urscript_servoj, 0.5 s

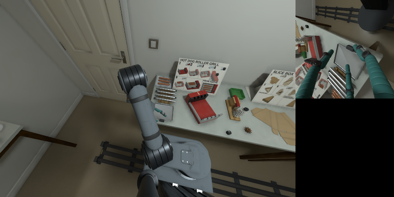R joints -91 56 44 126 -65 49 13, 329 153 954, 8 -59 -80, -83 40 -38, 79. Torso joints 856. Base. Camera 10 183 1676, 53 11 -84, 20 -98 0
servoj([-1.5902, 0.9850, 0.7712, 2.1945, -1.1418, 0.8546, 0.2309])
rq_move(98)
set_torso([0.856])
set_base([0.000, 0.000, 0.0000])

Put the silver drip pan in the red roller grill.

servoj([-1.5260, 0.9668, 0.8560, 2.1589, -1.1005, 0.8096, 0.1572])
rq_move(178)
set_base([0.000, 0.000, 0.0001])
